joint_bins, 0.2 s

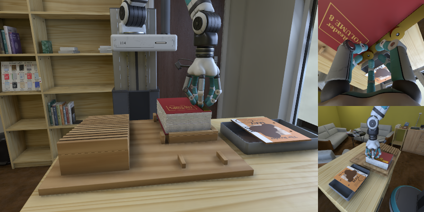R joints -26 46 102 -1 33 -59, 537 235 130, 0 -1 -100, 7 100 -1, 37, tips 0 -26 146, 28 -7 144, 17 22 146, -14 21 146, -31 -10 146. Torso joints 866. Base. Camera 1215 16 303, -96 10 -26, 10 99 -1

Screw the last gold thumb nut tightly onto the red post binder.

128 128 128 128 128 128 60 128 128 128 127 127 130 128 128 128 127 128 129 128 128 128 128 128 128 128
